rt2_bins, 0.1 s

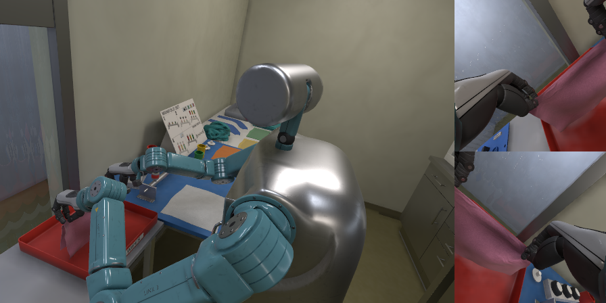R 577 -124 139, 26 -1 -97, 97 -2 26, 0, tips 11 48 119, 20 39 121, 5 62 124. L 575 78 150, 26 -1 -97, -97 2 -26, 0, tips 19 -45 121, 24 -60 125, 4 -54 124. Base. Camera 47 558 724, 19 -89 -41, -94 -28 17

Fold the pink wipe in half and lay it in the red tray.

0 123 128 135 128 128 128 255 128 128 128 128 128 128 128 128 128 123 128 135 128 128 128 255 128 128 128 128 128 128 128 128 128 128 128 128
